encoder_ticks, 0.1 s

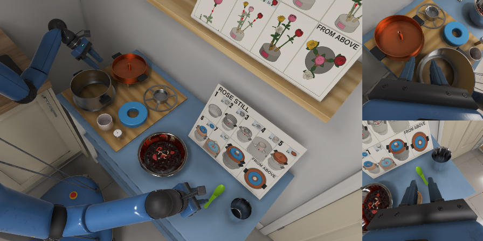R joints 19 9 105 15 -72 160, 613 -340 181, 70 2 -71, 3 -100 0, 30. L joints 50 11 99 41 -103 106, 462 448 150, 52 -39 -76, -59 -80 1, 40. Torso joints 754. Base. Camera 389 -522 1050, 28 47 -83, 90 -42 6
2263,2150,3241,2218,1230,3874,30,2616,2170,3176,2519,876,3253,40,754,0,0,2048

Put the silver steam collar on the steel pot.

2258,2154,3251,2202,1213,3893,30,2617,2168,3155,2512,893,3235,40,754,0,0,2048
